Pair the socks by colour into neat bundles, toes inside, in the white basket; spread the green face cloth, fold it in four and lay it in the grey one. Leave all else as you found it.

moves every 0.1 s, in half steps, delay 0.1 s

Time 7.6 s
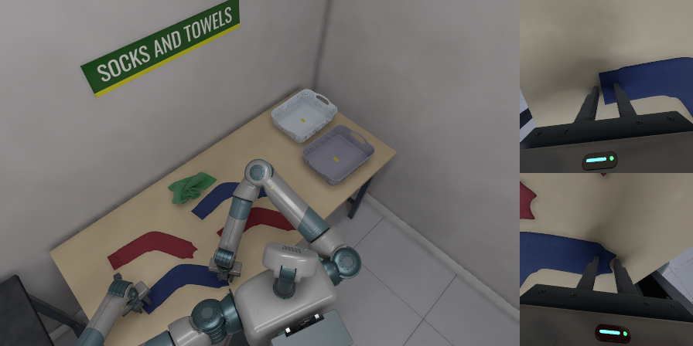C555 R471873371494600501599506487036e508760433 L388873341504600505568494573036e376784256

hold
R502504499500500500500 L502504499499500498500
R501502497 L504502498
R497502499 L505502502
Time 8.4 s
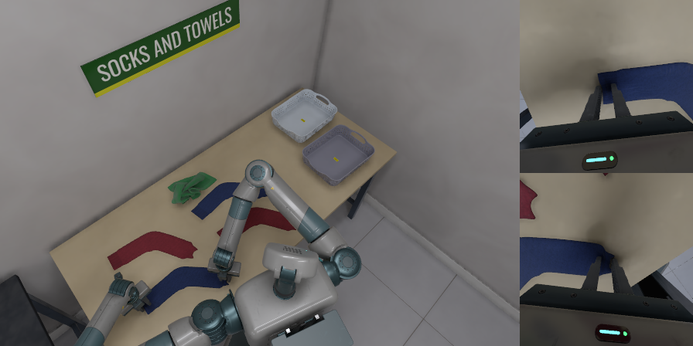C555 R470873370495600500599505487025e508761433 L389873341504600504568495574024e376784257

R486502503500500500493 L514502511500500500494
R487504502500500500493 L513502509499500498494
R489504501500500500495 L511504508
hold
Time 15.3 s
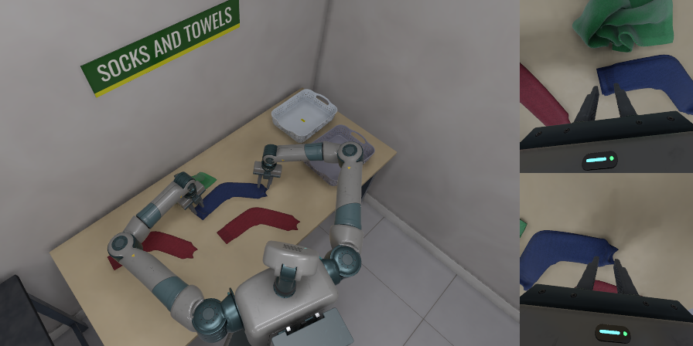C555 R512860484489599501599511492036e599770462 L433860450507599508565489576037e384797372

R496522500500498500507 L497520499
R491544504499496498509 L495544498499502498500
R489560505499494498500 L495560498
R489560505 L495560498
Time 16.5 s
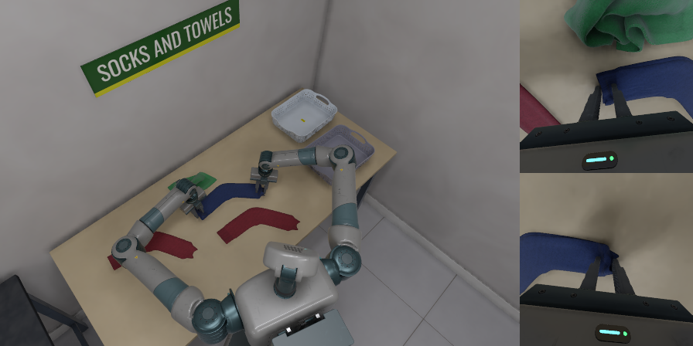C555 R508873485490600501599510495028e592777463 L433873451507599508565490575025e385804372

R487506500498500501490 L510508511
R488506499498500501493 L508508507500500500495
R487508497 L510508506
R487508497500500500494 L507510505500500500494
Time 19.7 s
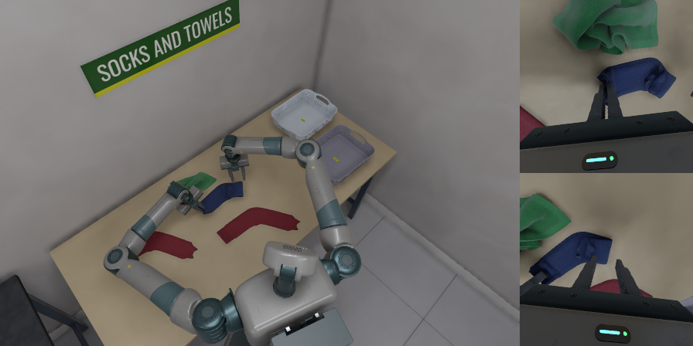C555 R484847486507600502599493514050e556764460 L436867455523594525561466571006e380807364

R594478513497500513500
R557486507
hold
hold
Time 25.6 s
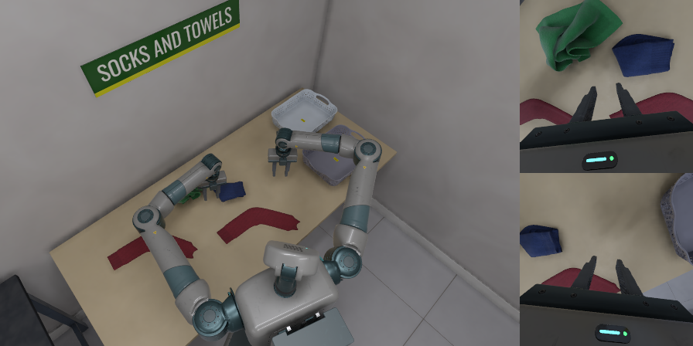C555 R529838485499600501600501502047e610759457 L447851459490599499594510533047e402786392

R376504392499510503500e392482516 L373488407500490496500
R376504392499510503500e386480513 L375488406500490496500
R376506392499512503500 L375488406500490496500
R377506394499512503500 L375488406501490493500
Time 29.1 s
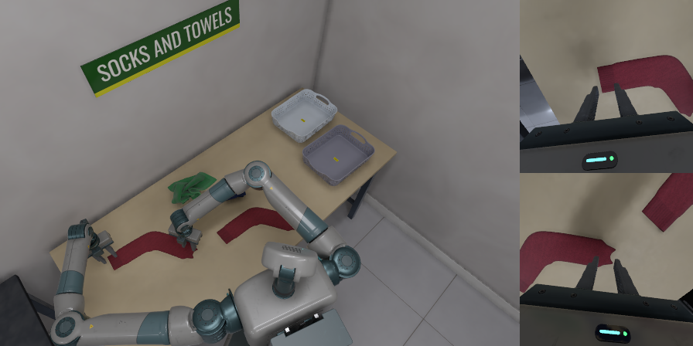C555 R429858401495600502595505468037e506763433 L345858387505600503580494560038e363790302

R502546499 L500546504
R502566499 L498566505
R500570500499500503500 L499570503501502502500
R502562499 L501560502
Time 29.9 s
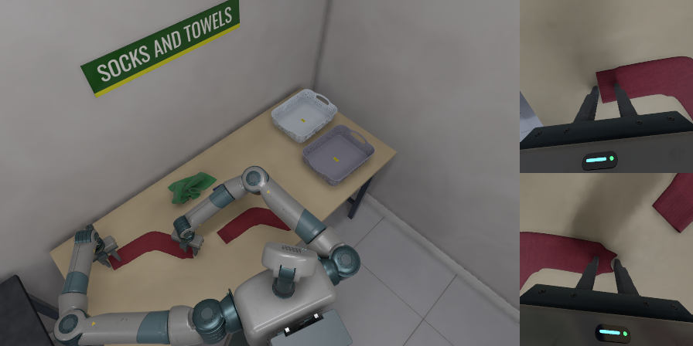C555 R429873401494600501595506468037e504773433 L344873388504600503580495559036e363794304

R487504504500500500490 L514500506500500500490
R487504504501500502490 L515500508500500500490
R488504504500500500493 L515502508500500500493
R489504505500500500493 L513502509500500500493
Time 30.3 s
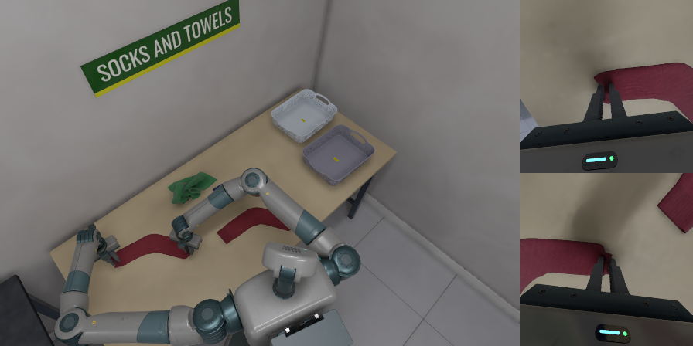C555 R427873402494600501595506468015e503774432 L346873389504600504580494559015e363794305

R491504504 L513502507500500500495
R495504503500500500495
hold
L504500500
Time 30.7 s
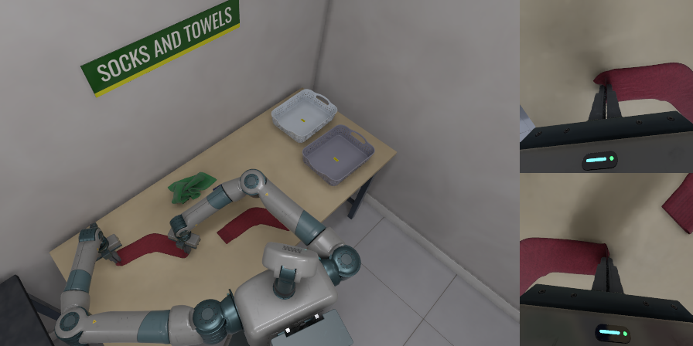C555 R425873403494600501595506468002e502774431 L348873391504600504580494559004e363794306

R502496499 L503494501498500501500
R503470501500500496500 L502468499497500504500
R504440500499500494500 L502438499496500506500
R506416499498500492500 L501414497495500507500
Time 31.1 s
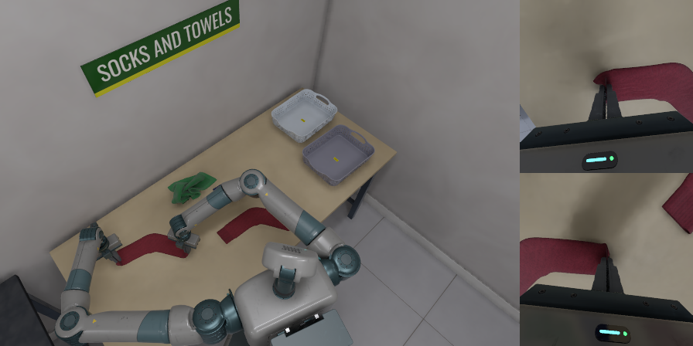C555 R425872403495600501595505468002e502774431 L348873391504600503580495559004e363794306

R508412498498500492500 L501410497495500507500
R506434499 L501432497
R504462498498500496500
hold
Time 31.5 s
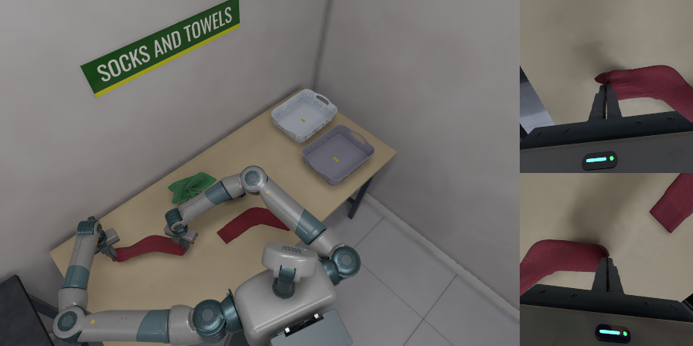C555 R425860403499600501595501468002e503768430 L347860391500600501581499559004e363790306

hold
hold
hold
R521476507 L522474509
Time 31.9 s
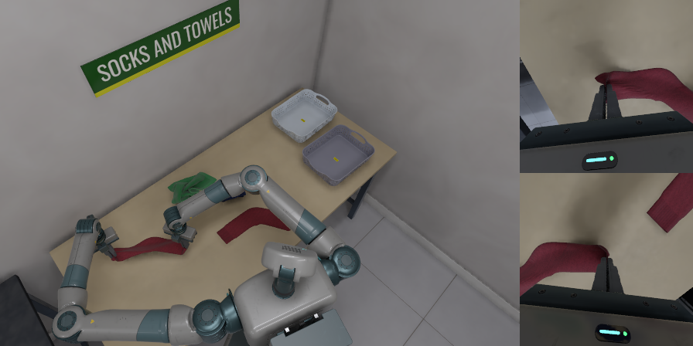C555 R425858403500600500595500468002e503767430 L347858391500600500581500559004e363790306

R540452518e530462521 L543450519
R564424530 L572422531500498500500
R586408542 L595408542
R608412551 L615412550
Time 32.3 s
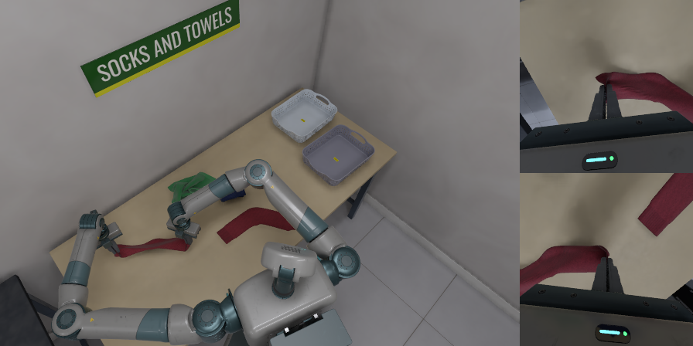C555 R431851406499600500595501468002e508761433 L354851394500600500580500560004e362788308

R623424557501498497500 L627426557501498502500e505476567
R633450565 L633450561e505482573
R640470569502498499500 L640472562503498501500e508486579
R645488571502498499500 L644488564
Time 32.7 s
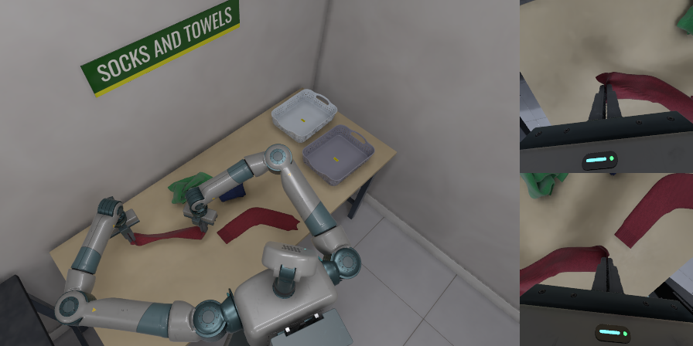C555 R450840415499600501595501469002e525751443 L373840403499600501580500561004e363785317

R648496571504498498500e640484555 L645496566504498500500
R648500571504498498500e640488548 L645498566
R648502571504498498500e643492540 L644500564504498500500
R648502571504498498500e647498534 L646502563
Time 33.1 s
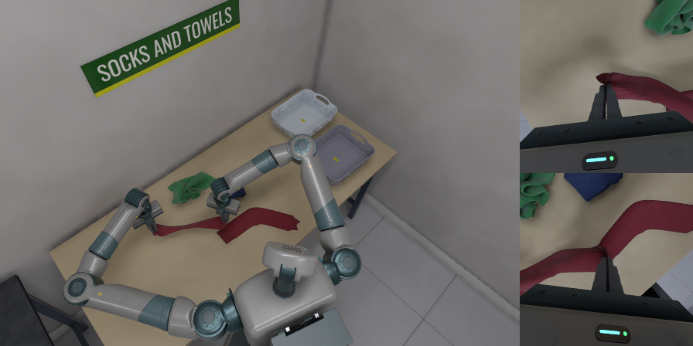C555 R472839427499600503595502470002e547748452 L395840414498600503579500561004e365784331

R648502571504498500500e652502527 L646502563504498500500
R648502571e655504519 L647502565
R648502571504498498500e658512512 L645502566504496500500
R648502571504498498500e658516503 L645502566
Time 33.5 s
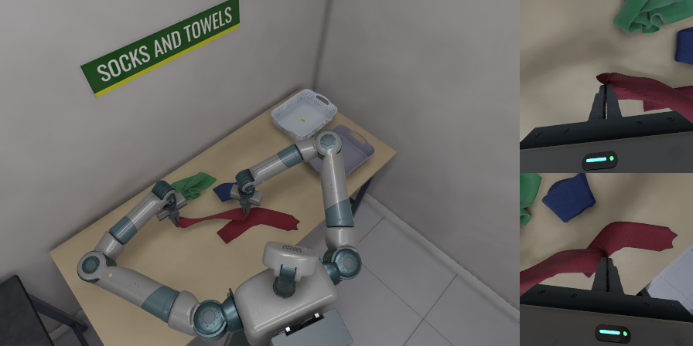C555 R498840440498600505596503471002e578747457 L421840425498600505578499562004e373783354

R648502571504498498500e658522495 L645502566504498500500
R648500571504498500500e660524485 L645502566504498500500
R646504568e658530477 L645506562504498500500
R642522556504498500500e649542472 L642522552504498500500
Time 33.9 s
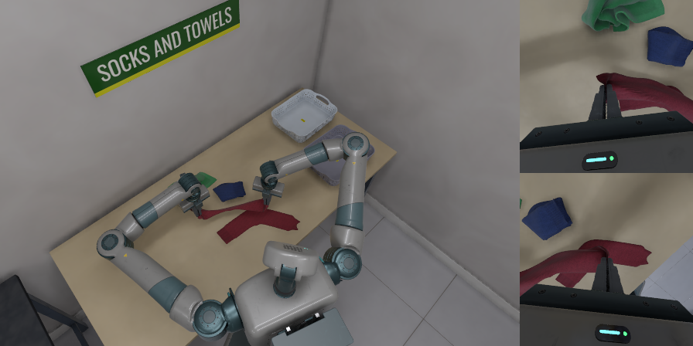C555 R518840450498600506596504472002e598750457 L440841435498600506577498563004e381783369

R636544539e635552470 L634544536
R614574508e603560478 L610574505
R588594478499500498500e570564487 L586594475499500498500
R559596448496500496500e536558500 L556596447496500497500
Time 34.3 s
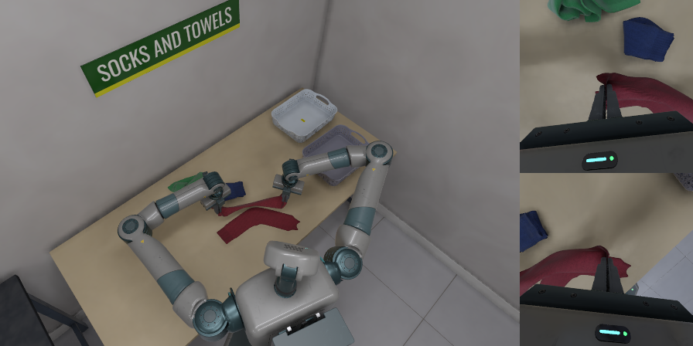C555 R539848456497600508596505473002e621757452 L461849440497600507577498564004e393786384

R538584432491500496500e514548506 L535586431492500497500
R526572422489500496500e500540509 L521574422489500496500
R521564420487500497500 L518564419489500496500
R518556428 L515556428491500496500
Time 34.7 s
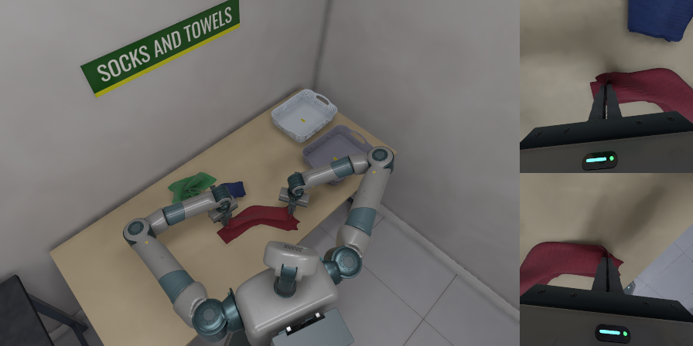C555 R545862446499600503596501472002e625765452 L467862430498600503577499564004e395795385

R514548439493500499527 L510548439495500498526
R516530456 L500530455
R516510474498500501517 L493510468499500498521
R515480490497500508500 L489482483502500495500
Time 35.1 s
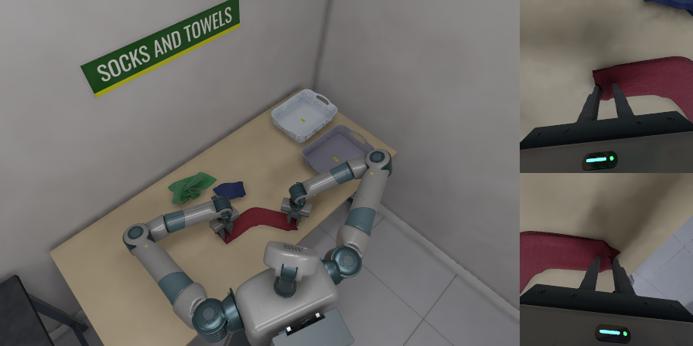C555 R548869437500600500596500472034e625770453 L468870421499600500577500564033e394801383

R511458499496500515500 L488458495508500489503
R506444504495500521500 L491444500511500486500
R504444504495500521500e567490455 L492444502511500486500
R502458504 L495458503
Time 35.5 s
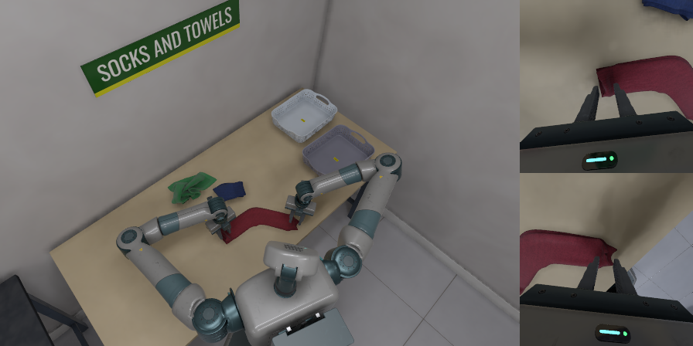C555 R550864437492600498596507472034e634770448 L467864420505600504577494564036e389799379

R501476502497500508503 L496476502
hold
L499496498502500499500
R499496498
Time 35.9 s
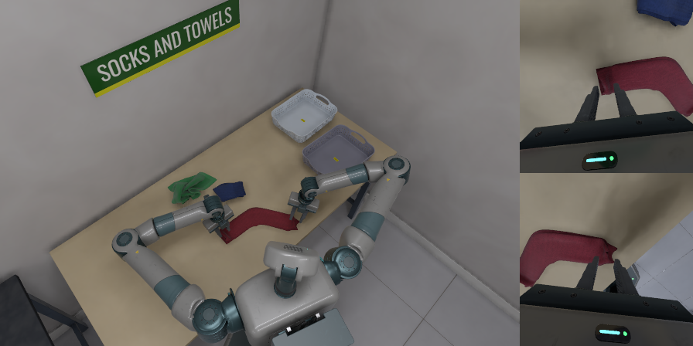C555 R550860438487599496595511472037e640769444 L466860421508600506576490564036e387797376

hold
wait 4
R498498496 L496500497
R497498495 L496500496
hold
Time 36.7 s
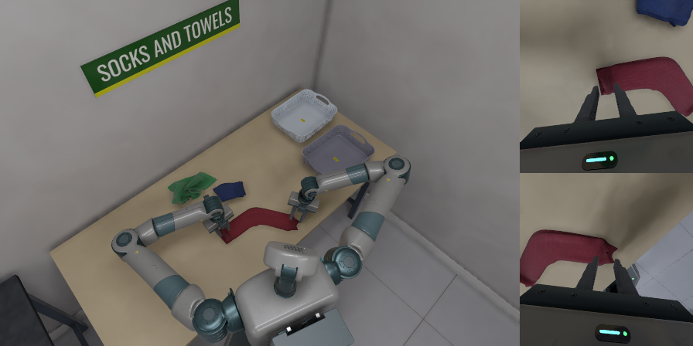C555 R550860438487599496595511472037e640769444 L466860421508599507576489564036e387797375

L498500496
hold
R499500498
hold
hold
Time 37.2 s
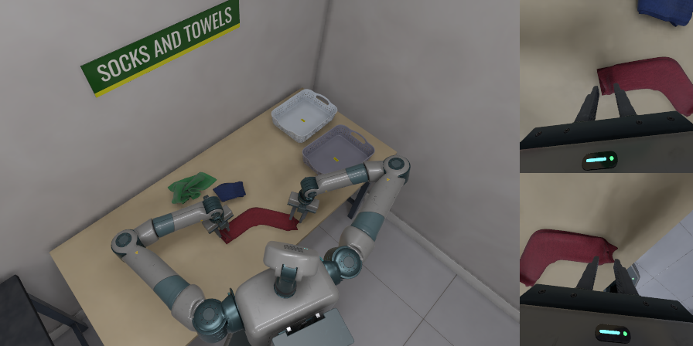C555 R550860438487599496595511472037e640769444 L466860420508599507576489564036e386798375

R494520501504498498506 L497522499500502500500
R489542501504496496508 L495544503500506500500
R487558502506494495500 L495558503
R490560503 L495560503500506500500
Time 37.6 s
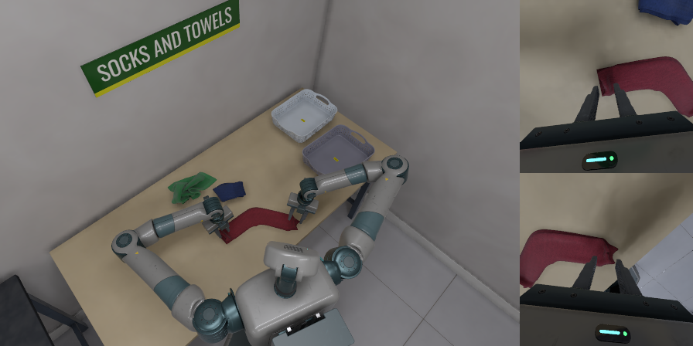C555 R549862438488599497596511473045e638770446 L466863420508599507577490563036e386799375

R494554501 L497552499
R497544499 L499544498
R495530498 L502528499
R493516499502500499492 L505516502500500500496
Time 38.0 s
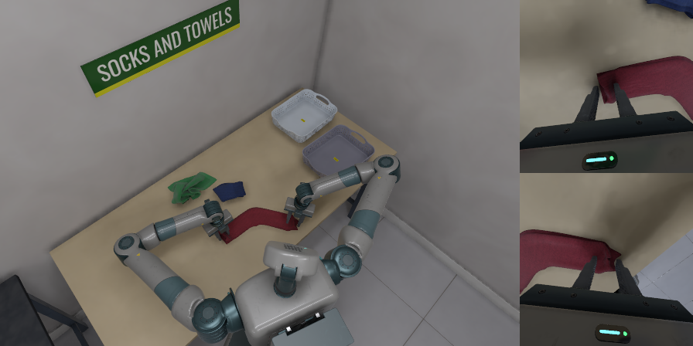C555 R548871439490599498596510475045e634775449 L465872421508599506579490561036e387805374

R489506501e483496511 L506508504
R487506502500500500492 L509508504499500498493
R486506503 L512508505
R487506504500500500490 L512508505502500499490
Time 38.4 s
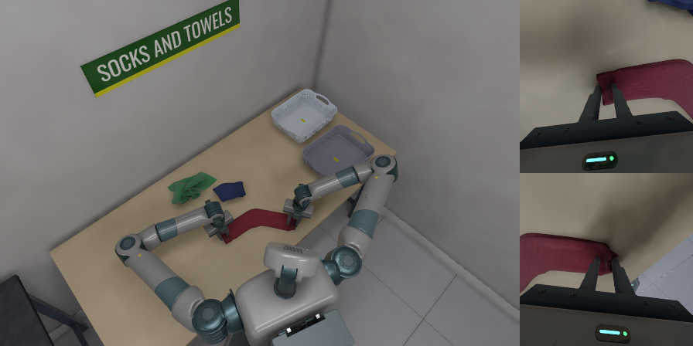C555 R547873439490600499596509475029e631775451 L465873421508600506579490561027e387806375

R486506503501500502490 L513508509502500499490
R487506502500500500493 L510508506500500500496
R487506502 L509510504
R489508501498500501494 L509510504500500500493
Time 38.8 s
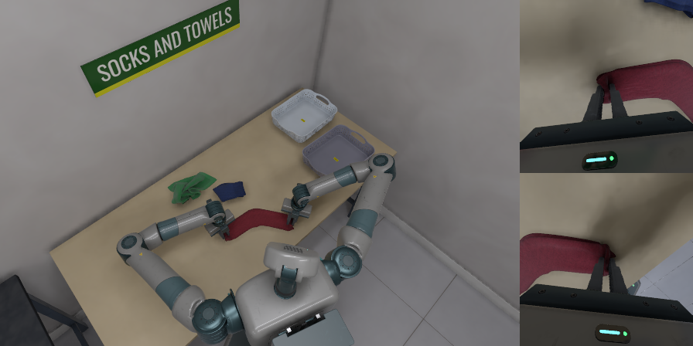C555 R545873439490599500596510475012e629774452 L467873423508599507578490561014e388806376

R487508502500500500494 L509510504500500500494
R490508503 L508510503
R492508502
hold
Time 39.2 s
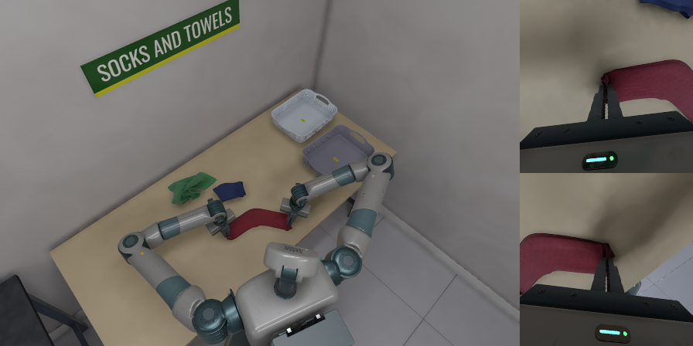C555 R543873440490599500596510475004e627774453 L468873424508599507579489561006e390806377

R497506499
R497500499 L502506499499500498500
R485478501499500494500 L504500500504500494500
R466450504500498487500 L504490500509500487500
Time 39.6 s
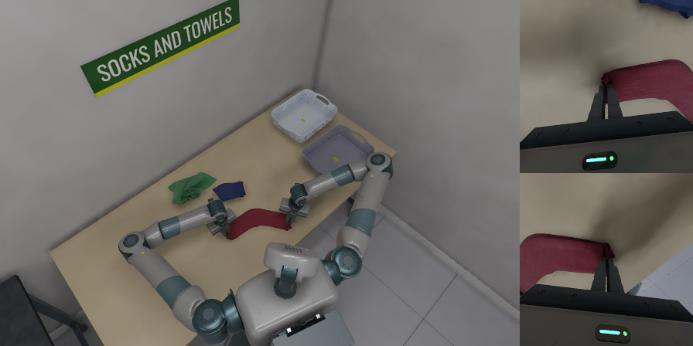C555 R543873440490600500596509475004e627774453 L469873424508599507579489561006e390806377

R436420510500492478500e377426535 L504478500516500479490
R407406511500486469500e327406539 L503466501522500473500
R382422514498476461500 L504462500522500473500
R367452515496472457500 L502468499518500478500
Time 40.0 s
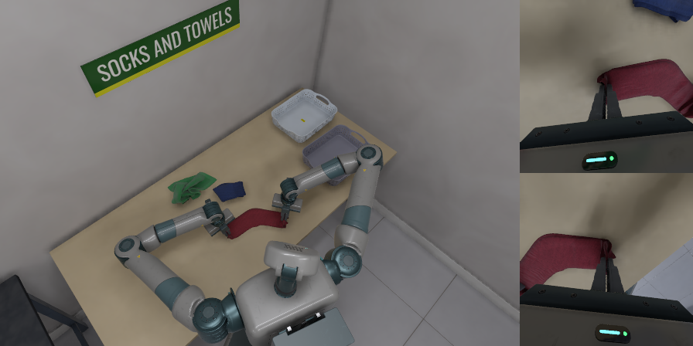C555 R535864442500600499598500478004e612765457 L469871424517598513577479560004e385807371

R371494515495474460500 L502478499511500486500
R386526513495482467500
R409546510496490475500 L503494501503500496500
R428548507499496480520
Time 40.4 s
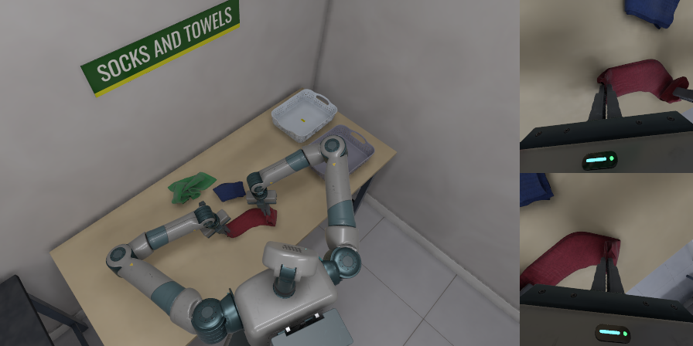C555 R515860444523597498597477492004e576760461 L469867425526594520574467558004e381808365

R442532505
R453510504
R459476503501500502500e464490491
R470446502502500508523
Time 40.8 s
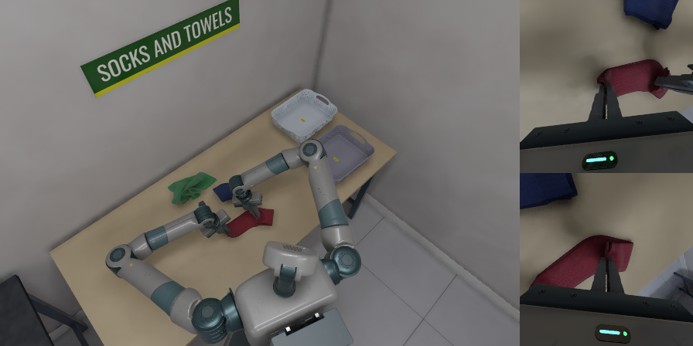C555 R504865446531595498595469494004e559765461 L469867425527594521574466558004e381808364

R506420499502500521500
R550408497504500534509
R598418495503500537500 L504498498
R630436495501500533509e713468492
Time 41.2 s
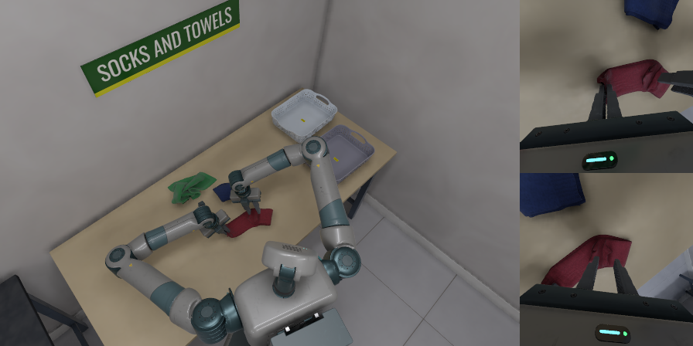C555 R503856446523597499597477493036e566759460 L469867425527594521574466558004e381808364

R645452495500500527500
R644462493500500522505
R626468493500500518500
R601476492499500512500
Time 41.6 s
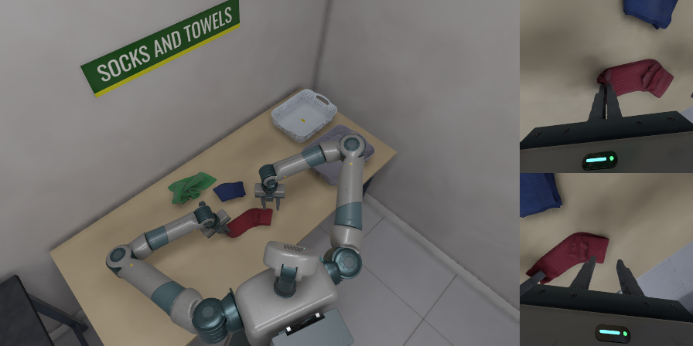C555 R526846446504600500600496493050e608755456 L470867425527594521574466558004e381808364

R566484494501500506500
R534492496
hold
hold
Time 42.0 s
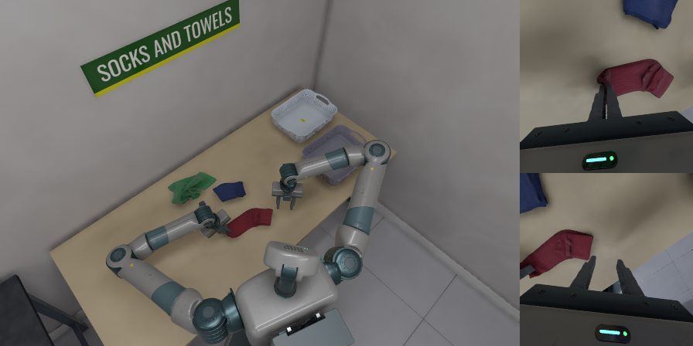C555 R537843445500600500600500493050e619757453 L470866425527594521574466558004e381808364

hold
hold
hold
hold
R531496509e531502487 L516478510496504509500
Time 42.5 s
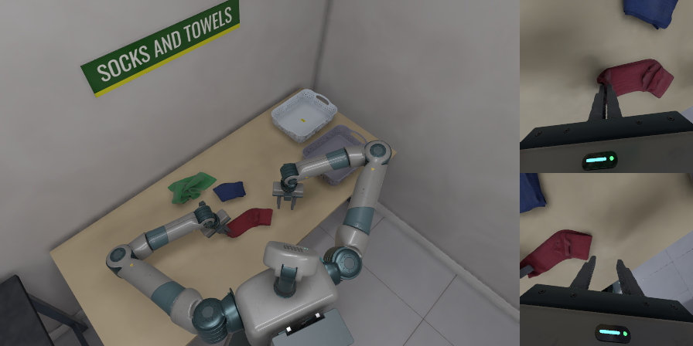C555 R537843445500600500600500493050e619757453 L470867425527594521574466558004e381808364

R564492520e566510471 L533456521489510519500
R606486534e611522449 L557430538483520533500
R636484544e638536431 L579418550479528544500
R652480549e642542418 L597420559479538553500
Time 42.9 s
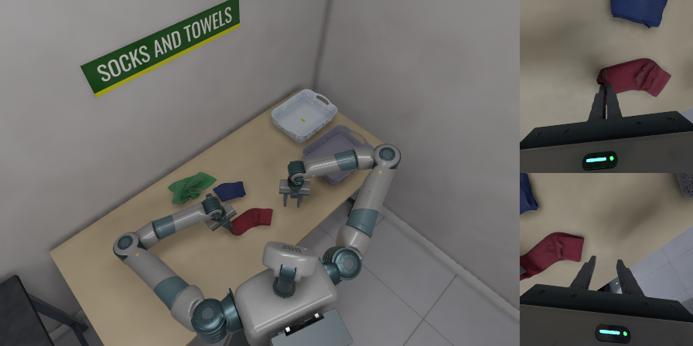C555 R550842450500600500600500493050e634759446 L476858430515598512583481553004e392799382

R657480551 L611434561479546557500
R657480551 L619454559482552558500e725402645
R659480550499500498500 L621472554483552555500e735402617
R658480548 L615500543488546547500e717430586
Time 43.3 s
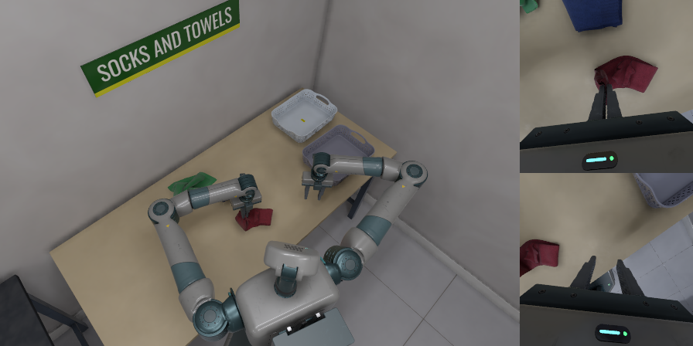C555 R575839458499600500600501493050e655768431 L495850440486599500594513530004e426782406

R654480548 L605524530489538537500e691466559
R632482541 L591546517494530528500
R606486532 L581556509496522520500
R566488521 L570556505499518516500
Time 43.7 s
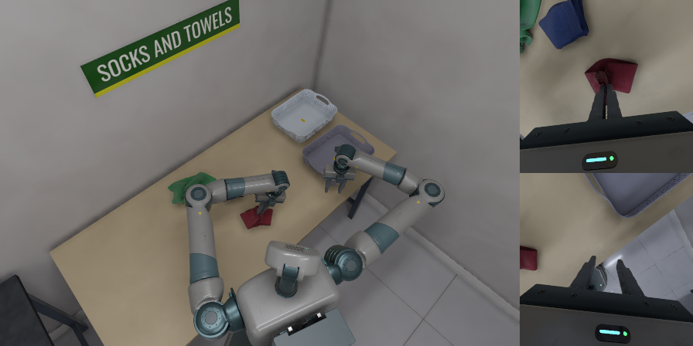C555 R595837465499600499600501493050e665775420 L509854444469595499594531513004e448778414

R535492512 L559552502499514512524
L545534500
L533510499
L532476497503502492500
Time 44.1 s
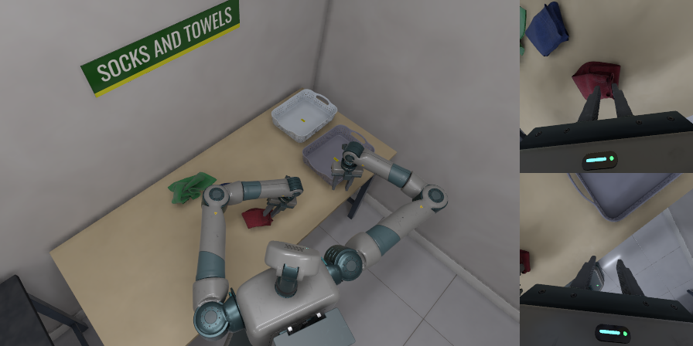C555 R602836467500600499600500493050e669778416 L519862445463593500593537506028e465783416

L528452493504502482500
L485444479504502478500
L429450462503500479500
L383464449503500483500
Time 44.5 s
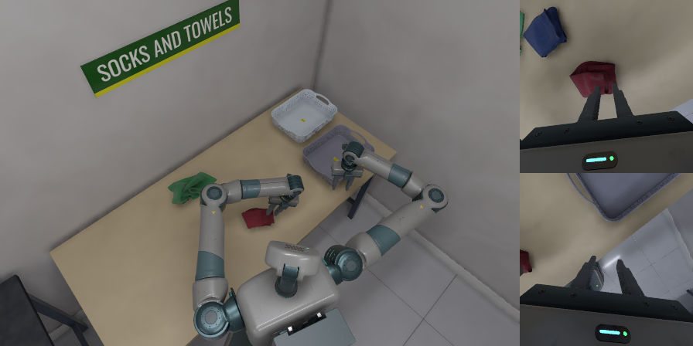C555 R602836467500600500600500493050e669778416 L520856443470595502595530505028e462780416

R491498496 L359474441500500487500
R470500488501498502500 L351478438499500489500
R439504481500498504500 L348480438497500490500
R402508471499496507500 L346482438497500490500
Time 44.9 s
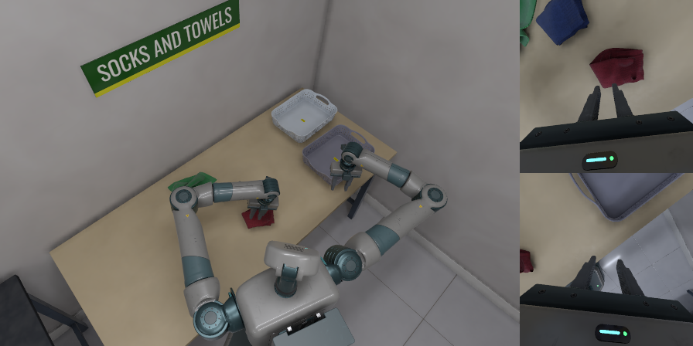C555 R599836466500600500600500494050e668777417 L499852435478597503597522505028e436777410

R374512463500496509500e447458560 L345484437497498490500
R354512459500494509500e437448570 L343484438497498490500
R348514455500494509500 L345484437497498490500
R345512455499494512500 L347482436498500492500
